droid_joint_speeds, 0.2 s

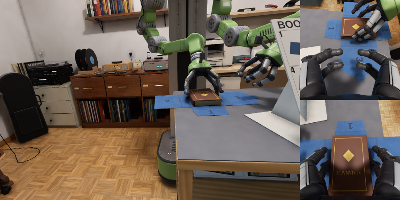R joints -45 -36 71 61 -4 -74 151, 478 64 33, 63 11 -77, 16 -99 -1, 112, tips 18 -64 146, 18 64 146, -18 58 148, -18 -58 148. L joints 25 -14 64 52 97 -141 50, 483 212 77, 10 -66 -75, -99 -16 0, 31, tips 18 24 131, 18 -23 130, -18 -23 130, -18 23 130. Torso joints 700. Base. Camera 1113 0 229, -92 -23 -33, -22 97 -7

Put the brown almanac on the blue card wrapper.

[0.00, 0.01, 0.00, 0.00, 0.00, 0.00, 0.00, 0.09, 0.000, 0.000, 0.000, 0.000, 0.000, 0.000, 0.000, 0.032, -0.001, 0.000, -0.034, -0.004, 0.00, 0.01, 0.00, 0.00, 0.00, 0.00, 0.00, 0.75, 0.000, 0.000, 0.000, 0.000, 0.000, 0.000, 0.000, 0.000, 0.000, 0.000, 0.000, 0.000, 0.000, 0.000, 0.000, 0.00]
